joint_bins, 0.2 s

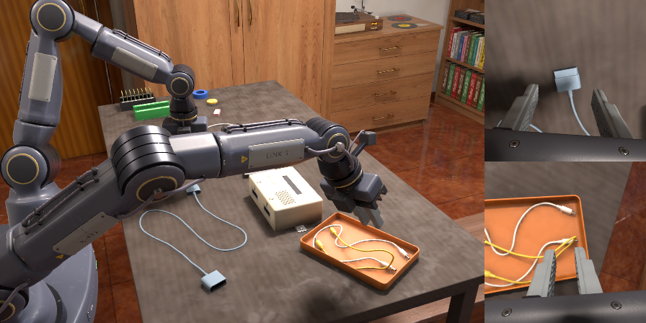R joints -6 55 7 47 -32 54 -17, 748 -157 124, 49 3 -87, 49 -84 24, 20. L joints -6 18 -8 104 -21 60 89, 431 258 87, 0 0 -100, 98 -19 0, 59. Torso joints 493. Camera 353 -879 689, 17 86 -47, 98 -21 -4

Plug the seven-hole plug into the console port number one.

128 128 128 128 128 128 128 47 120 137 122 134 128 114 171 131 128
